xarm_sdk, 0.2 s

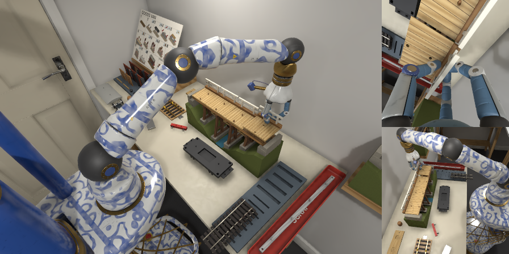R 583 -251 197, -12 2 -99, 97 -19 -12, 10, tips 0 -18 146, 8 8 143, -7 8 143. Base. Camera -23 -452 778, 49 51 -71, 64 -76 -10
arm.set_servo_cartesian([582.7, -250.7, 197.0, -173.0, 0.4, 79.2])
arm.set_gripper_position(62)
arm.move_thumb(0.0, -17.8, 146.2)
arm.move_index(8.2, 7.7, 143.1)
arm.move_middle(-7.1, 7.8, 143.5)
base.move(0.0, 0.0, 0.0)

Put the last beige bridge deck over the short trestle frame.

arm.set_servo_cartesian([582.8, -250.8, 191.6, -173.0, 0.4, 79.2])
arm.set_gripper_position(0)
arm.move_thumb(0.0, -8.3, 141.7)
arm.move_index(4.2, 2.0, 140.0)
arm.move_middle(-3.1, 1.9, 140.3)
base.move(-0.2, -0.1, 0.0)
